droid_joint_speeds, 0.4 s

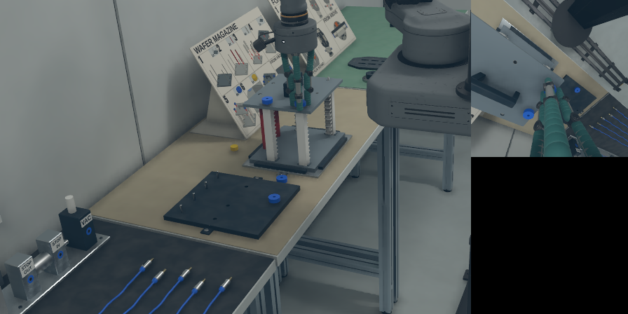R joints 55 -66 28 137 -4 18 106, 404 -81 178, 0 0 -100, -98 18 0, 25. Torso joints 936. Base. Camera -254 1369 841, 46 -77 -45, -88 -46 -10

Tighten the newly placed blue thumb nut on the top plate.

[-0.03, 0.04, -0.01, 0.04, 0.00, -0.04, 1.92, 0.73, 0.000, 0.000, 0.000, 0.000]
